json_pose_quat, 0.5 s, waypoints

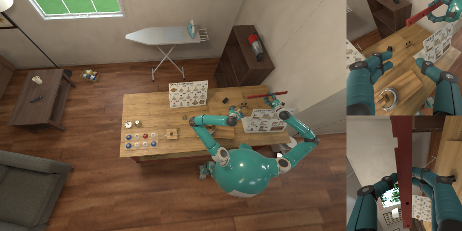R 615 -144 1270, 92 31 -25, -24 -7 -97, 21, tips 0 -18 145, 12 20 146, -12 20 146. L 377 151 1333, 71 -41 -57, -50 -87 -1, 45, tips 0 32 145, 12 -31 147, -12 -30 147. Base. Camera -222 579 2351, 42 6 -91, 17 -99 1
{"right": {"position": [0.615, -0.144, 1.270], "rotation": [0.500, -0.641, 0.463, -0.353], "gripper": 0.021, "thumb": [0.000, -0.018, 0.145], "index": [0.012, 0.020, 0.146], "middle": [-0.012, 0.020, 0.146]}, "left": {"position": [0.377, 0.151, 1.333], "rotation": [0.117, 0.856, -0.230, 0.447], "gripper": 0.045, "thumb": [0.000, 0.032, 0.145], "index": [0.012, -0.031, 0.147], "middle": [-0.012, -0.030, 0.147]}, "base": [0.000, 0.000, 0.000]}

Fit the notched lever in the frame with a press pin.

{"right": {"position": [0.615, -0.143, 1.271], "gripper": 0.006, "thumb": [0.000, 0.006, 0.133], "index": [0.012, -0.001, 0.138], "middle": [-0.012, -0.001, 0.138]}, "left": {"position": [0.377, 0.152, 1.333], "rotation": [0.117, 0.856, -0.230, 0.448]}, "base": [0.005, -0.061, -0.072]}
